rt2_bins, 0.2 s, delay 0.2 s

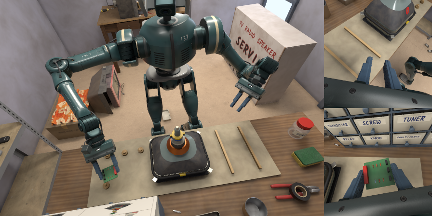R 578 -344 116, 69 19 -70, 25 -97 -1, 55. L 399 237 164, 35 -61 -71, -87 -49 0, 26. Base. Camera 841 -110 760, -65 2 -76, 14 99 -9

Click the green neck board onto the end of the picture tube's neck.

0 123 148 146 128 128 157 156 128 128 128 128 128 128 196 128 128 128
